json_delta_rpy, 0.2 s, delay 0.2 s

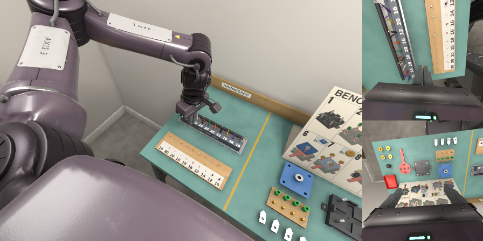R 483 -353 321, 0 0 -100, 0 100 0, 110. L 446 227 111, -1 0 -100, -97 24 1, 3. Base. Head 35 54. Camera 116 41 640, 47 33 -81, 57 -82 0

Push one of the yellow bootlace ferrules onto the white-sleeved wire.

{"right": {"position": {"x": -0.3, "y": -0.2, "z": 0.1}}, "left": {"position": {"x": 17.6, "y": 3.4, "z": -1.4}, "grip": 0.00}}
